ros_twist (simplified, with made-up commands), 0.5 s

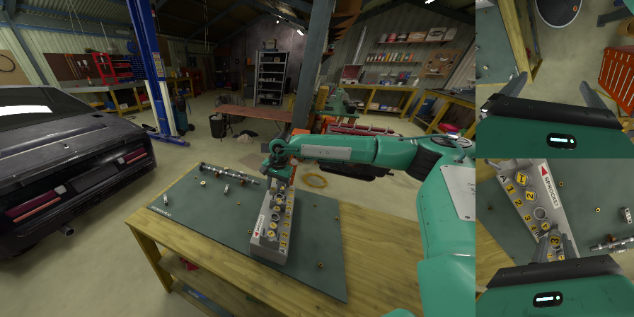R 578 -302 221, 1 0 -100, 76 65 1, 29. L 377 297 573, -1 0 -100, -57 82 0, 110. Base. Head -16 32. Camera 141 -24 675, 82 -23 -53, -27 -96 0

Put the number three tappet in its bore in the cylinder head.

right_twist: {linear: {x: -0.085, y: 0.003, z: -0.126}, angular: {x: 0.00, y: 0.00, z: 0.38}}
right_gripper: {position: 0.000}
left_twist: {linear: {x: 0.000, y: -0.001, z: 0.000}, angular: {x: 0.00, y: 0.00, z: 0.00}}
left_gripper: {position: 0.110}
cmd_vel: {linear: {x: 0.000, y: 0.000}, angular: {z: 0.000}}
head: {pan: 0.00, tilt: 0.00}
